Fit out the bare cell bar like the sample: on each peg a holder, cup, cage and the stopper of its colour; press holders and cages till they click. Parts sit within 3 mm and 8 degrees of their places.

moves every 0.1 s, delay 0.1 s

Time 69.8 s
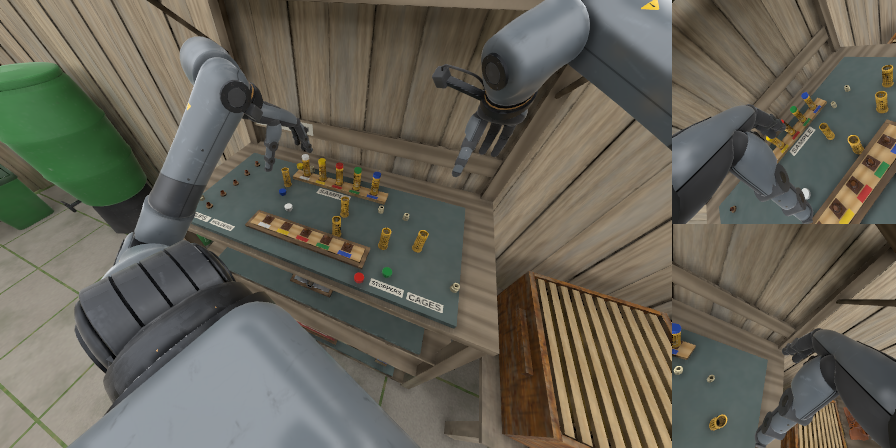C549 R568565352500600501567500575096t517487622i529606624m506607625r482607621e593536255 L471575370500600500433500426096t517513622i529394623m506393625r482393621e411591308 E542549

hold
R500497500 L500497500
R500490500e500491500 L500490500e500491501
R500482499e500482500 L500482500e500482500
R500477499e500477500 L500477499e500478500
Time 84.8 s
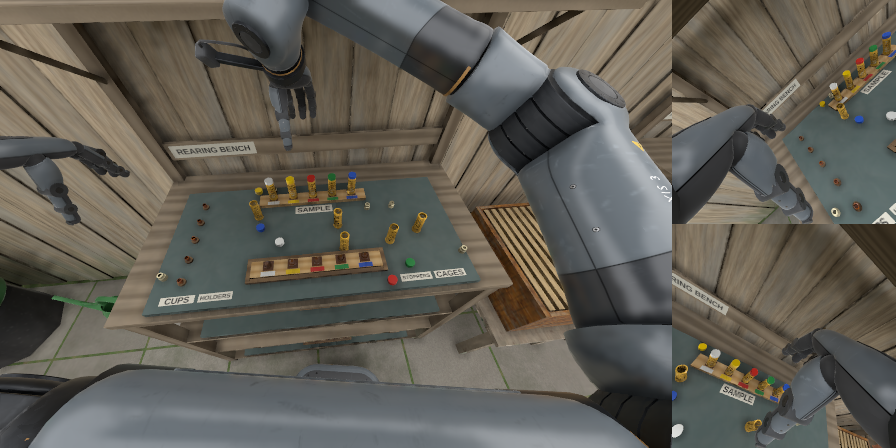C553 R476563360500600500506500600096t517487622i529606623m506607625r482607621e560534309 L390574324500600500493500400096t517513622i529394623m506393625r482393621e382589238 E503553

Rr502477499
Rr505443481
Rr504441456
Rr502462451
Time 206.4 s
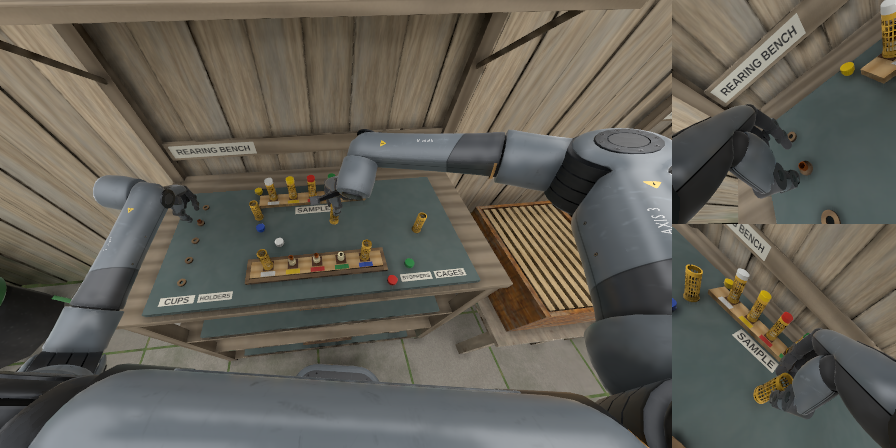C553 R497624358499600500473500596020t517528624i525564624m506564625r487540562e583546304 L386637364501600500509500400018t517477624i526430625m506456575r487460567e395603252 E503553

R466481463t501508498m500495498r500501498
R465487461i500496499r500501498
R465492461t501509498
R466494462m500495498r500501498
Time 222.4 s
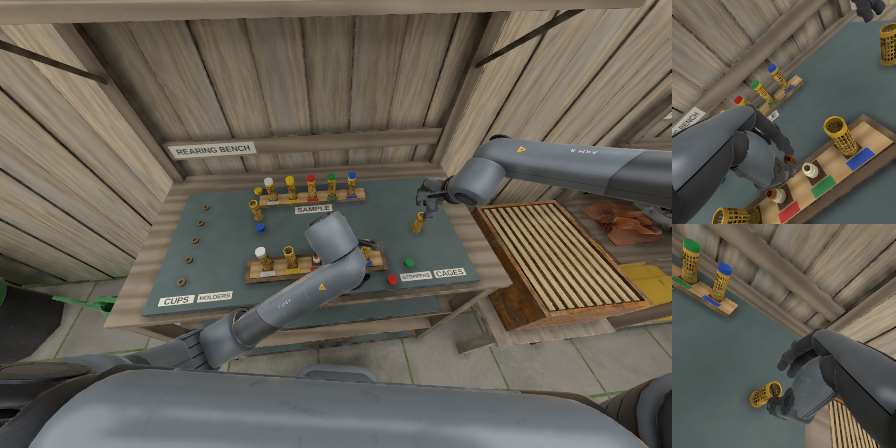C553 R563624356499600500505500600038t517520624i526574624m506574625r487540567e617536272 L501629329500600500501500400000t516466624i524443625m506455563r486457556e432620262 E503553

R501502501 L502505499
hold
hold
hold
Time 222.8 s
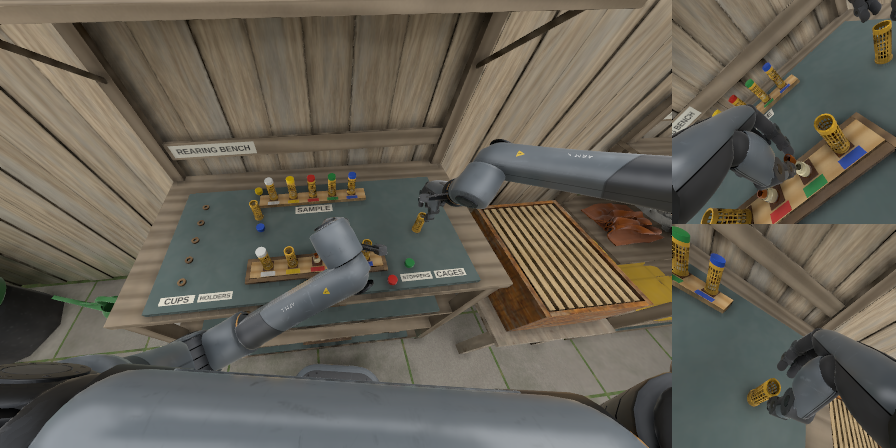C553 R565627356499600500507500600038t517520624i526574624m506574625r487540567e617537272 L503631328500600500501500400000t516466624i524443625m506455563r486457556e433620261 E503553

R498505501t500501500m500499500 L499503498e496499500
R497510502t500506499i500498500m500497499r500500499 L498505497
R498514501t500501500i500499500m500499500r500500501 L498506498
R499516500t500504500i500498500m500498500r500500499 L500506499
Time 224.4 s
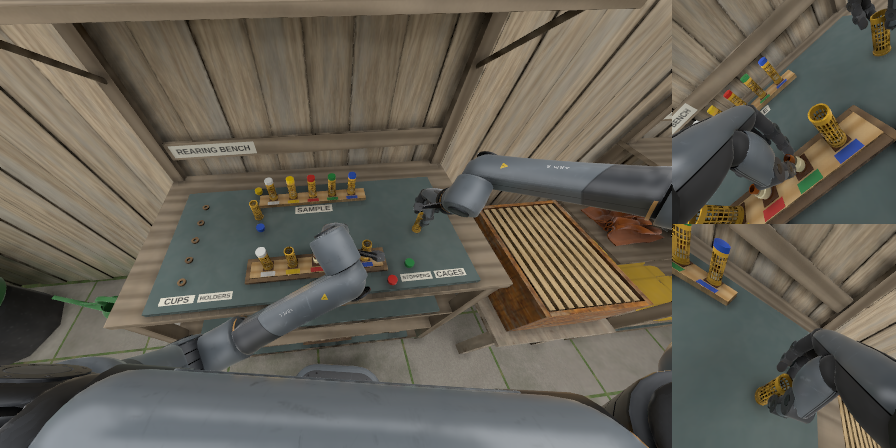C553 R564634357499600500507500600034t517522623i526572624m506572625r487540567e616541276 L503636327500600500501500400000t517466624i524443624m506455563r486457556e430620259 E503553

hold
Lt501497499i500504499m500501502r500501502
Lm500501502
Li500503499r500500502
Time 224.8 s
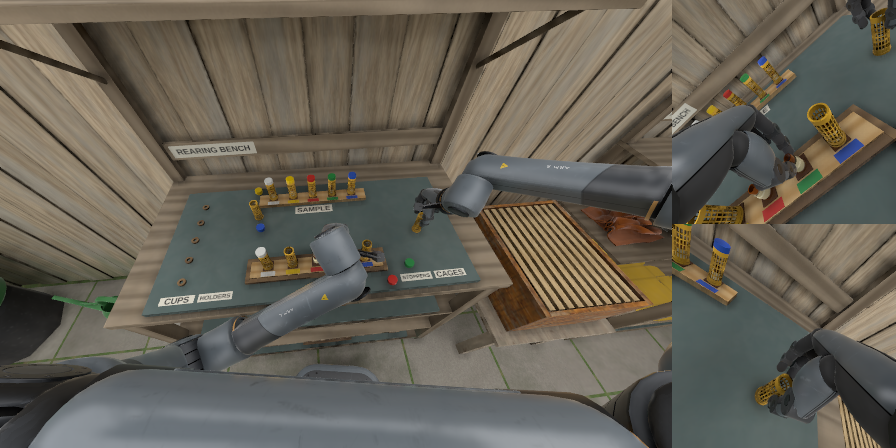C553 R564634357499600500507500600034t517522623i526572624m506572625r487540567e616541276 L503636327500600500501500400001t517466623i524442625m506455565r487458558e430620259 E503553

Rt500502500i500498500m500496499 Lt501498499m500500501r500500501
Rt500504500i500496500m500494499 Lt500499500i500501500m500500499r500500499
Ri500496500m500494500 L500500500500499500500t500501500i500499500r500500499
Rt500504500i500496500m500495500 Lt500501500i500499500
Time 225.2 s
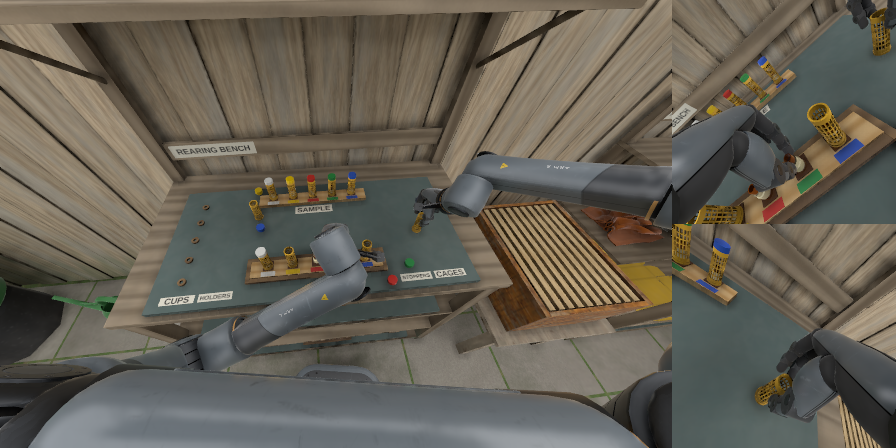C553 R564634357499600500507500600030t517523623i526570624m506569624r487540567e616541276 L503636327500600500501500400001t517467623i524442625m506456566r487458559e430620259 E503553

Rt500503500i500496500m500495500 L500498500t500502500i500498500
Rt500503500i500496500m500495500 L500489500t500503500i500497500
Rt500499500i500496500m500500499 L498479501t500506500i500494500m500500502r500500501
Ri500496500m500501500 L491471505t500508500i501490500m500500505r500501504
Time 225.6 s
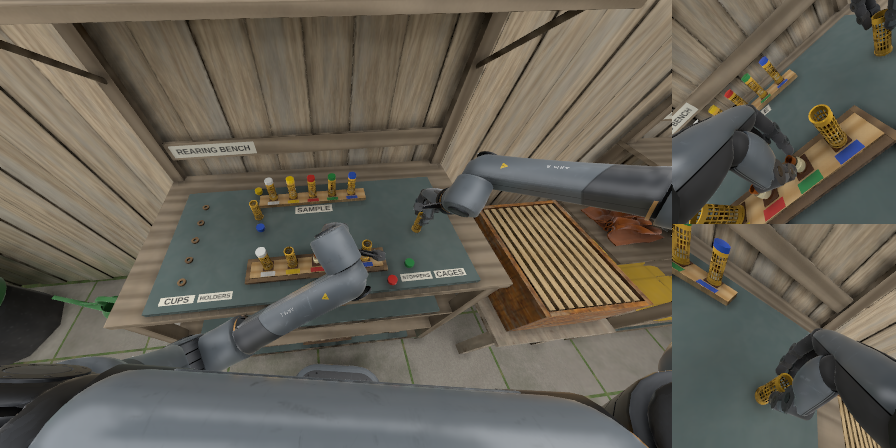C553 R564634357499600500507500600022t517526624i525565624m506564625r487540567e616541276 L503635327500600500502500400005t517469623i525440625m506456566r487458559e431620259 E503553

Ri500495500 L483468512m500500506r500501505
Rt500504500i500500499m500498500r500500499 L472472519m500500506r500501505
Rt500507499i500500499m500497499r500500497 L463479525m500500504r500501504e484493510
L459485528m500500503e480492508
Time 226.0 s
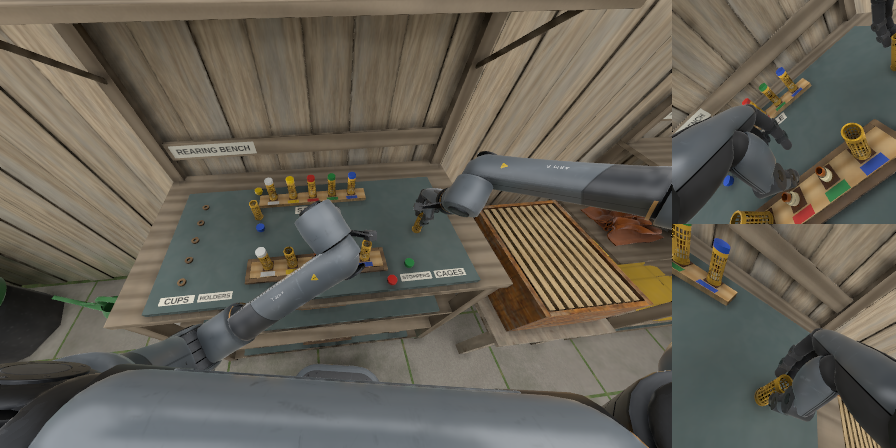C553 R564634357499600500507500600022t517525624i525562625m506565625r487540567e615541276 L496622332501600500502500400017t517476623i526430625m506456572r487459563e431619264 E503553

R499498500i500498500m500497499r500500497 L457489529r500500502
R499491499t501505499i500497500r500500497 L457492529
R498481499t501506499m500496499r500500497 L457494529
R493470496500499500500i500496499r500500497 L458496528
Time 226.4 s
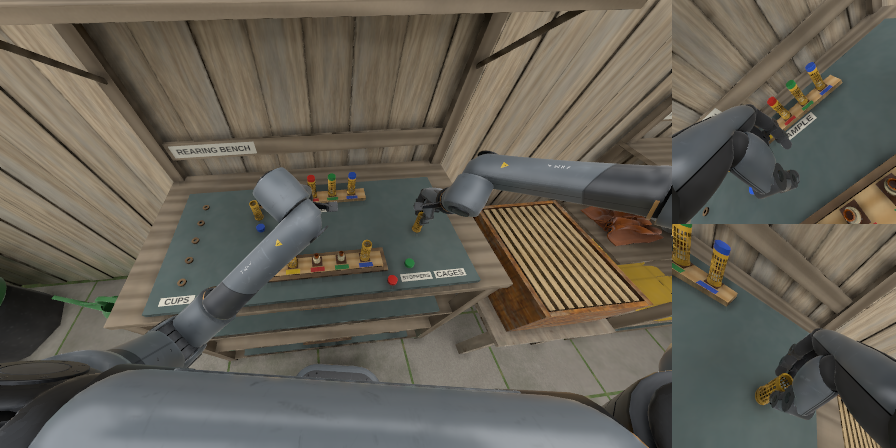C553 R564633357499600500507500600020t517527623i525564625m506564625r487540563e616540275 L478617345501600499502499400017t517477623i526430625m506456575r487460566e423616266 E503553

R485462493500497500500e501482493 L458497527
R474461488500496500500r500501498 L463498524
R465464484500496500500t501508498r500501498 L468499521
R458471481499495500500t501509498m500496498r500501498 L476499517
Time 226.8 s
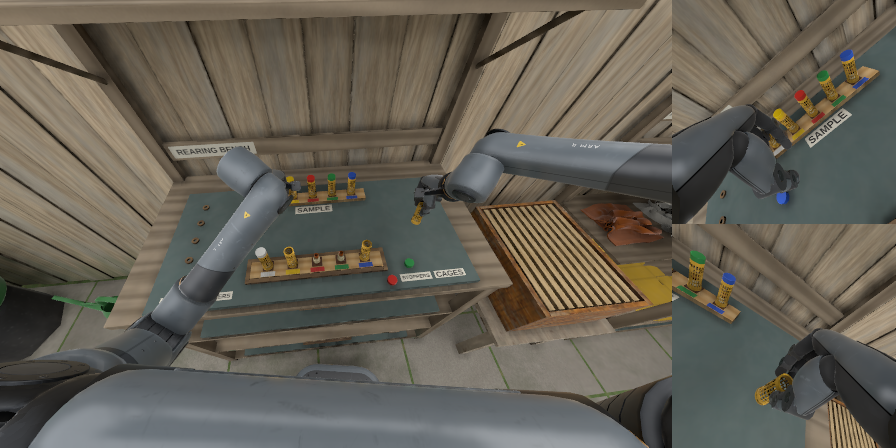C553 R558619354499600500504500600020t517527624i525563624m506563625r487540560e616534272 L461616357501600499502499400017t517477623i526430625m506456575r487460567e417613268 E503553

R455477479499495500500i500496499m500495498r500501498 L483499512
R452484478500495500500t501508498m500496498 L491500506
R451488478500495500500r500501499
R450492477499495500500m500496499r500501499e480495525
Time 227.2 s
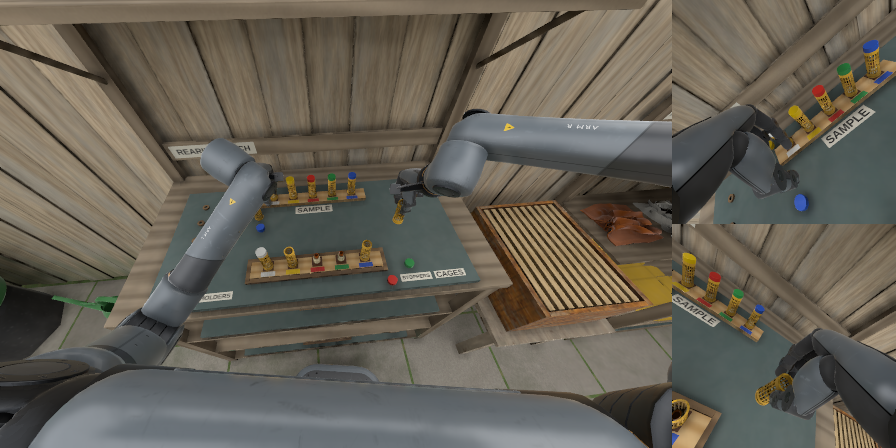C553 R539608345499600500496500600019t517527623i525563625m506563624r487542558e613531276 L453616362500600499502499400017t517477623i526430625m506456575r487460567e414611269 E503553

R450495477500495500500
R450501477500495500500t501509498m500495499
R451505478500494500500m500495498
R458510481500495500500
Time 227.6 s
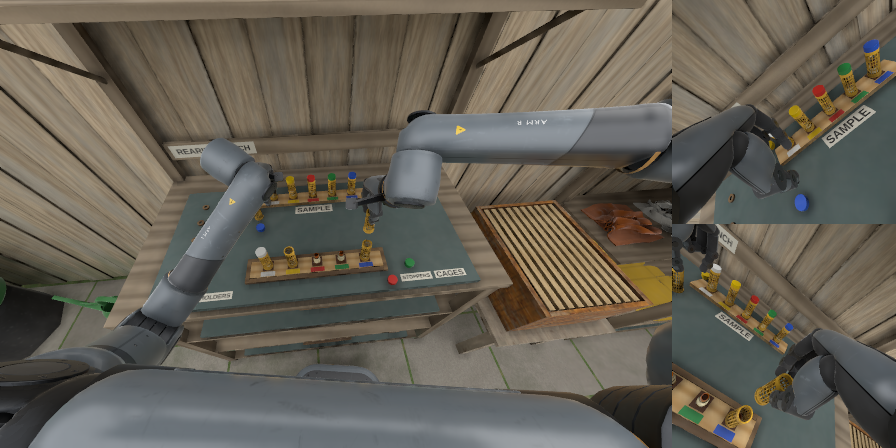C553 R518606335499600500489500599019t517527623i525563625m506563625r486543557e603530288 L453616362500600500502500400017t517477623i526430625m506456575r487460567e414611269 E503553

R467513485500496501500
R479515490500497501500t501507499m500496499
R489514494500497500500t500506499i500497499m500497499
R496508497r500500501
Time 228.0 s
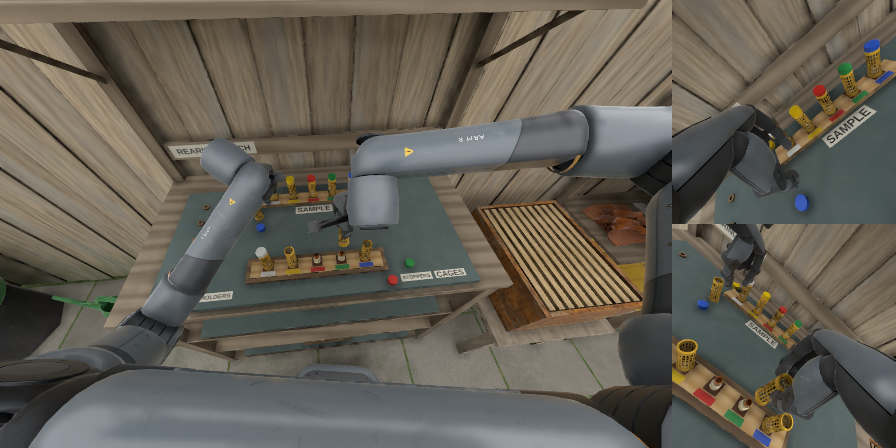C553 R503611328499600499483500599019t517527623i525563625m506563625r486543557e593533298 L453616362500600500502500400017t517477623i526430625m506456575r487460567e415611269 E503553

R499503499
hold
hold
hold
Lt500504501i500495501m500500504
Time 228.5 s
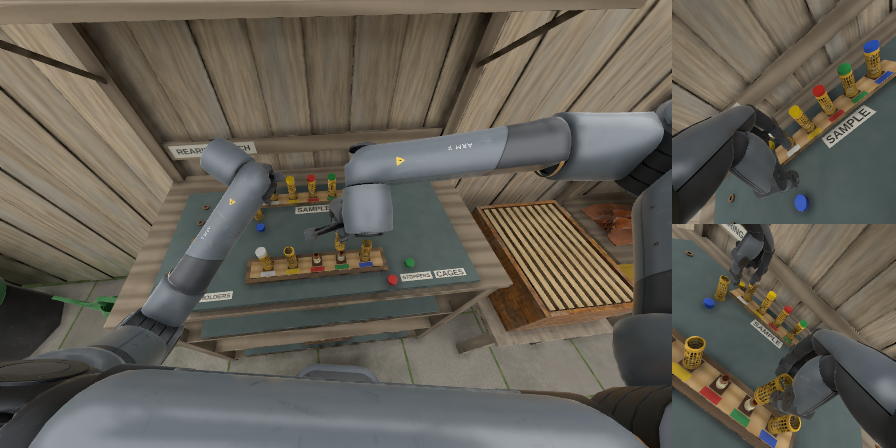C553 R502613328499600499481500598020t517527624i525563624m506563625r486543558e591535299 L453616362500600500502500400017t517477623i526430625m506456575r487460567e414611269 E503553

Lt500515502i502483502m500495522
Lt500527500i503472500m500472542
Lt500530498i503472498m500448543
Lt500522497i502481497m500445526
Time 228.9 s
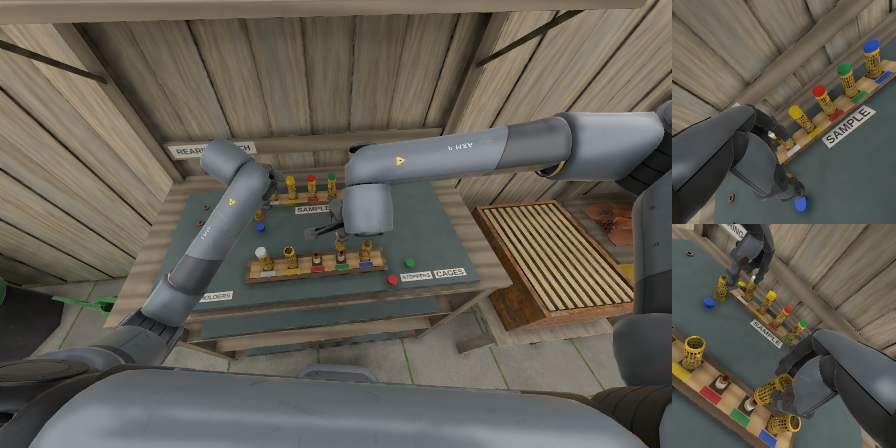C553 R502613328499600499481500598020t517527624i525563624m506563625r486543558e591535299 L453616362500600500502500400055t516496625i528407627m506442609r487460567e414611269 E503553

Lm500463507
Lm500483500
hold
R500501500
